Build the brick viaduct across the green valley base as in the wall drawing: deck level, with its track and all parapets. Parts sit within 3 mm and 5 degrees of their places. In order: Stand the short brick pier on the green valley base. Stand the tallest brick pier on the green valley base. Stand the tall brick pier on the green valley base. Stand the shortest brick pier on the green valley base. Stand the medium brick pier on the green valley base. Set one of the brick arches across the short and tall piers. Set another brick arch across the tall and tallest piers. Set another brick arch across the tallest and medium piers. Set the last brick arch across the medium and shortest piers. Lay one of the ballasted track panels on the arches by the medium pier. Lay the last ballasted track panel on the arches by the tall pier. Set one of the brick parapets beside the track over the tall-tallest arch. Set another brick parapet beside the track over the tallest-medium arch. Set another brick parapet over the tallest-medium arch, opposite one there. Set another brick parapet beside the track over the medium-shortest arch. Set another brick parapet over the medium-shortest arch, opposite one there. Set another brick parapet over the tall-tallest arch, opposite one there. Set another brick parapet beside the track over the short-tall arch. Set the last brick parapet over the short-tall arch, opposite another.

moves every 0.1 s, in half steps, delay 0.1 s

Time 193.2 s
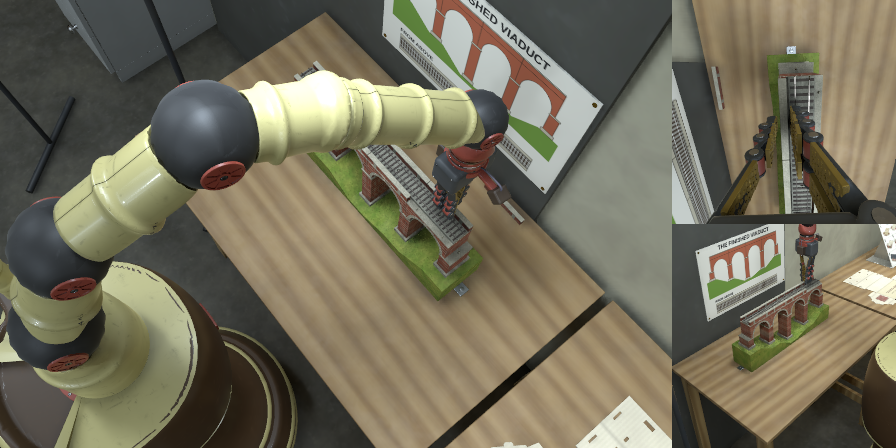C568 R544765370500600500421500439017e460643333

R516458512503500497500
R532462520502500496500
R548488529503500494500
R555520534505502493500
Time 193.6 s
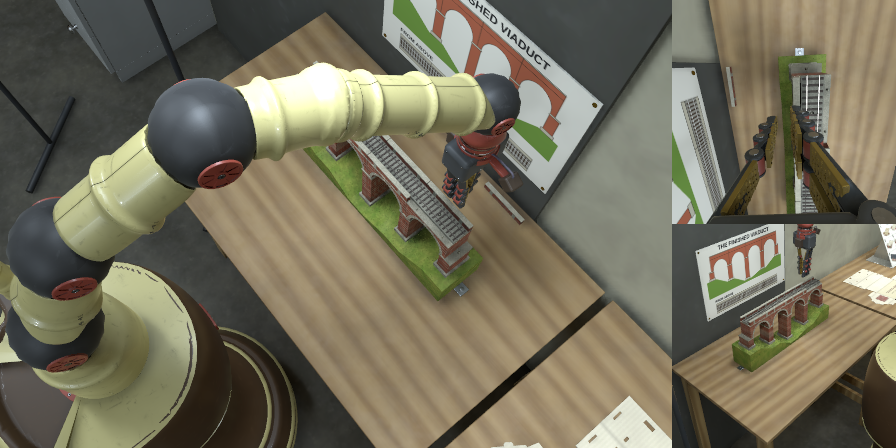C568 R549757374503600502421503439017e460642334

R555550534506502492500
R549566531506500492500
R545576526505500493500
R544578528505500493500
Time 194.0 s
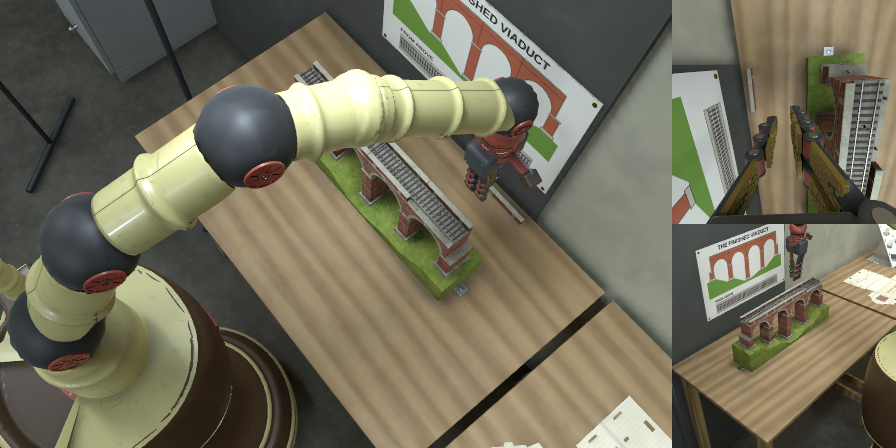C568 R561770381506600505421508439017e469652338

R544578528506500492500
R544580528506502492500
R544580528506502492500
R544580528506500492500
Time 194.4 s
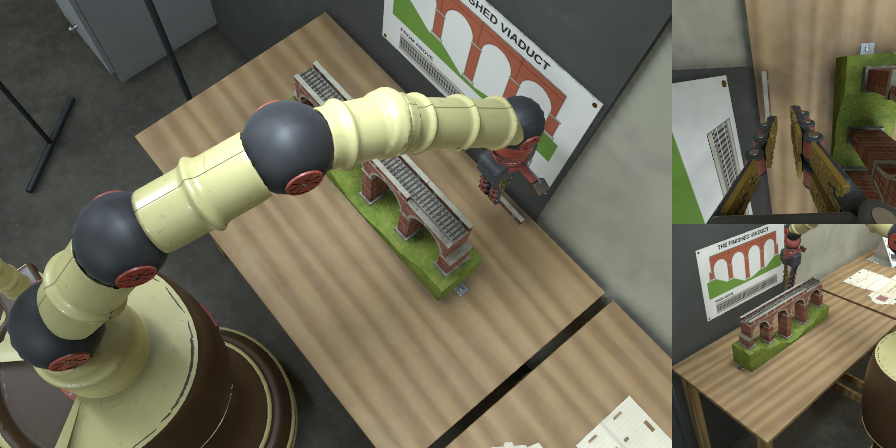C568 R571787387510599508421513441017e478666342

R538576525505500490500
R533570521
R523554517503500494500
R514538509
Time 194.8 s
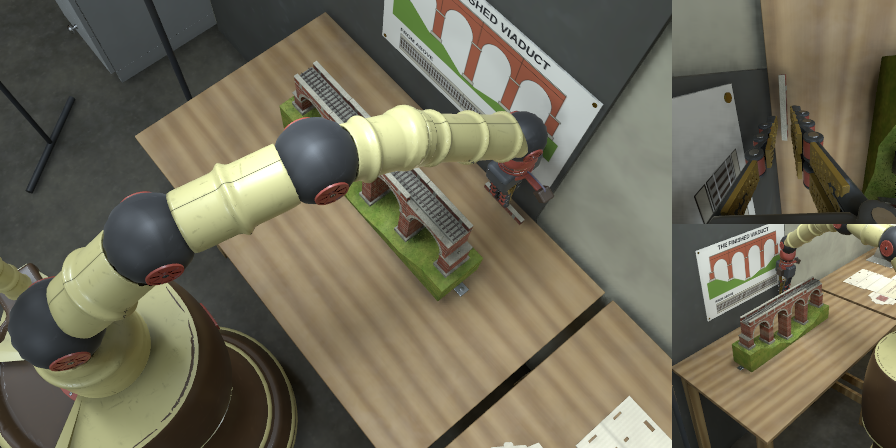C568 R579804392514598510421517441017e485682346

R504516502
R500502500
hold
R497496500501502499500
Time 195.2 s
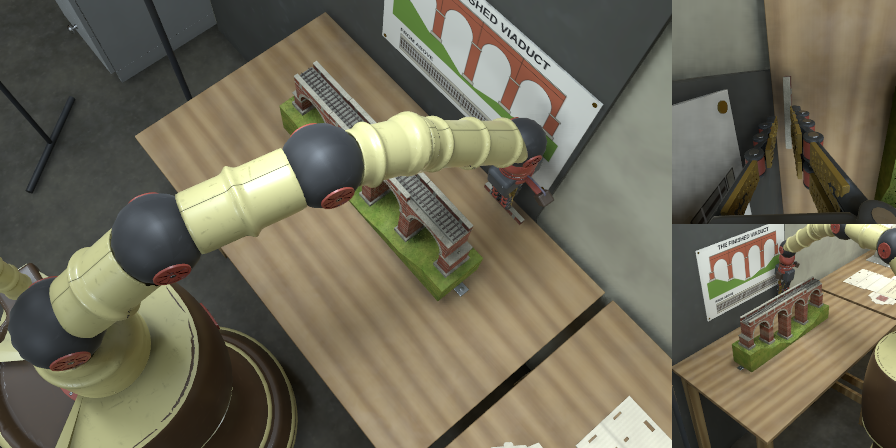C568 R581808393515598511422519441017e487687347

R497498500
hold
R497498500
R497504500
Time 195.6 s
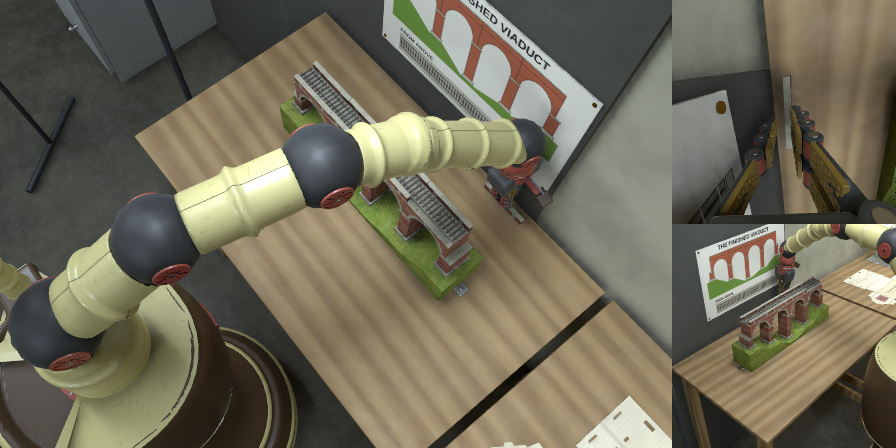C568 R581808393516598512421520442017e487687347

R496514498499498501500
R496522498
R497524500
R497520500
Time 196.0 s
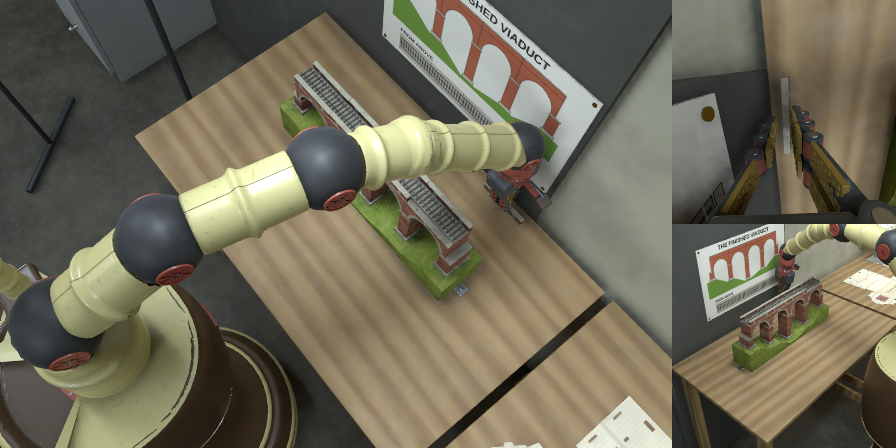C568 R581812393515598511421518441017e488690347

R497510500
hold
hold
R497496500500500500483
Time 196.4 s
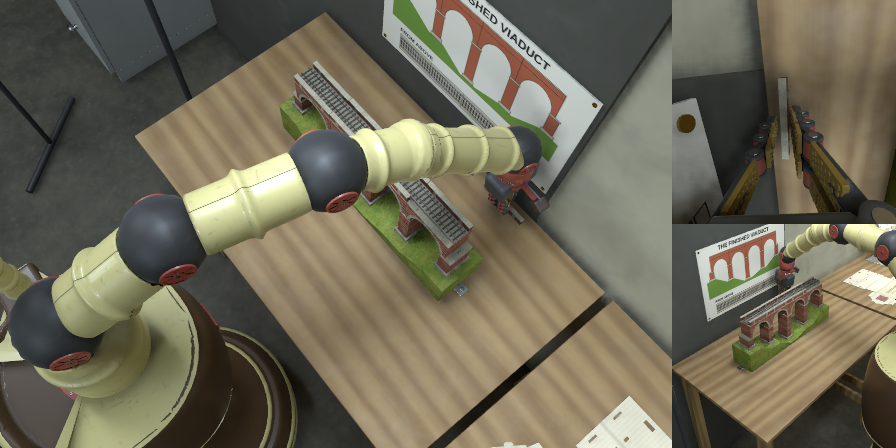C568 R581815393515598511421519441017e488692348

hold
hold
hold
hold
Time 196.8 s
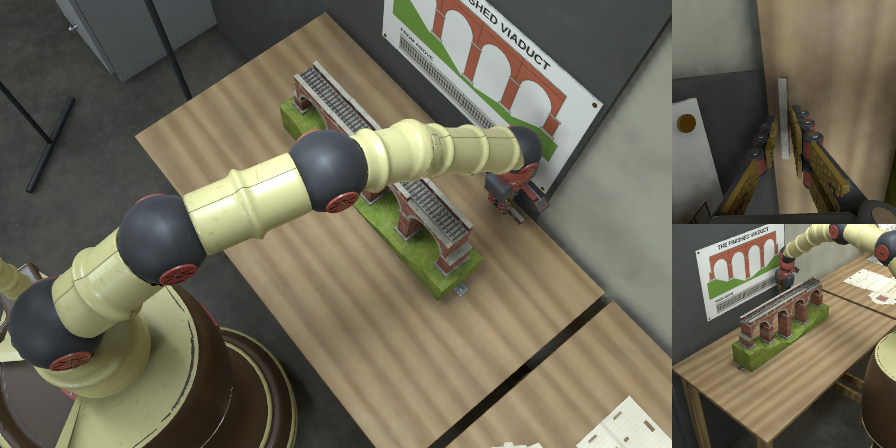C568 R581815393515598511421518441016e488692348

hold
hold
hold
hold
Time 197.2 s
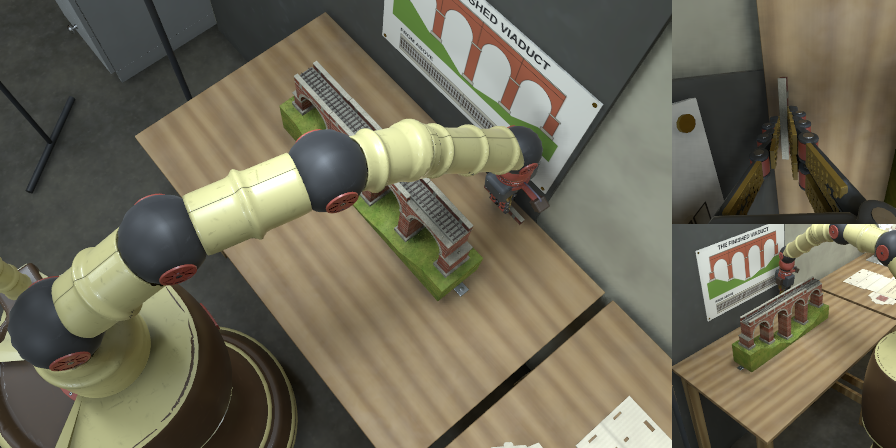C568 R581815393515598511421518441009e488692348

hold
R496492498
R494480497
R489462494
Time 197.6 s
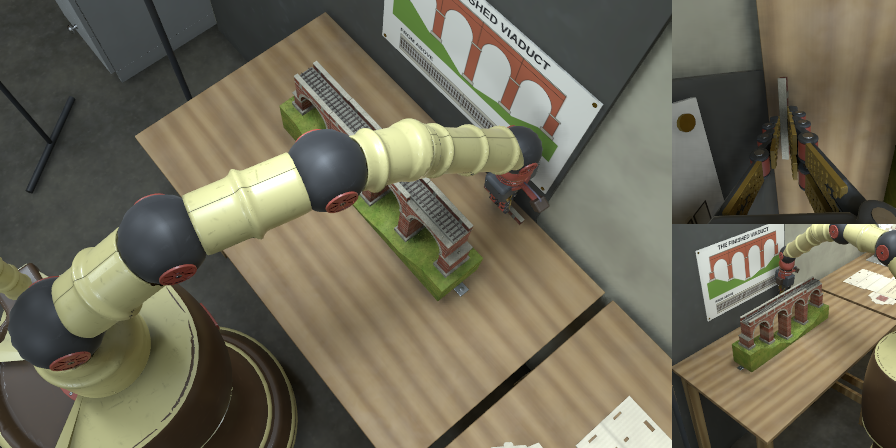C568 R581814393515598511421518441009e488692348

R481438488
R468422480
R460414474
R455412471
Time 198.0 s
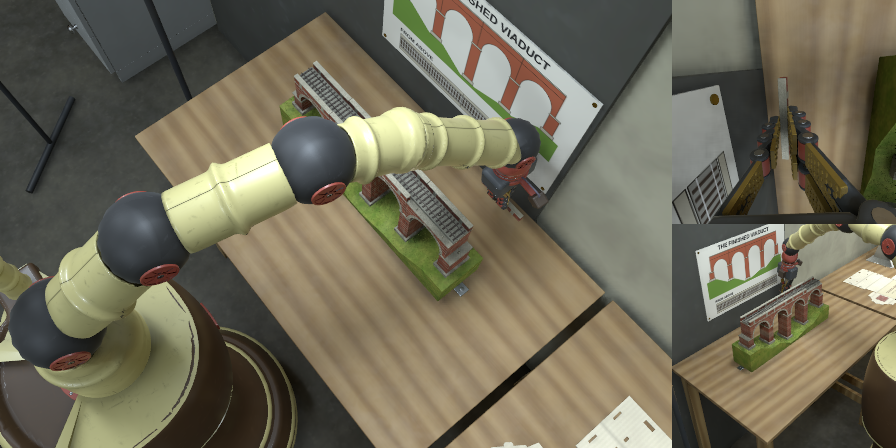C568 R576801390516598512422519441009e484680345

R452410471
R452410471
R452412471
R453412469
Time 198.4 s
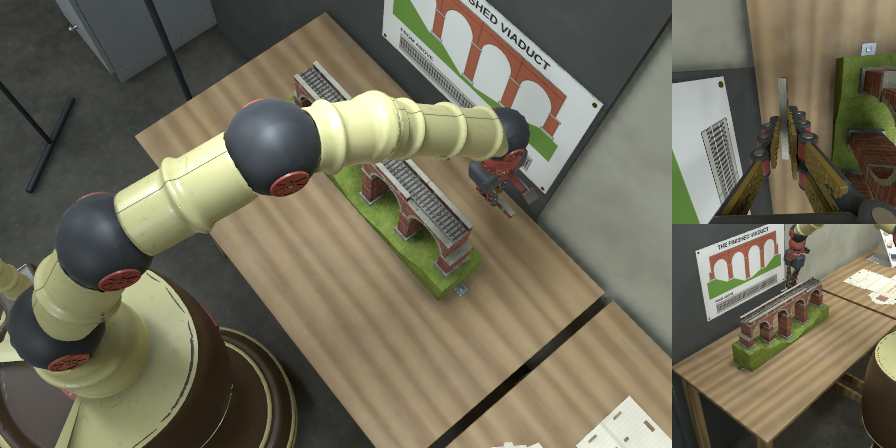C568 R566783383516598512422520441009e474661340

R453410469
R452412468499498501500
R446420465
R440432460
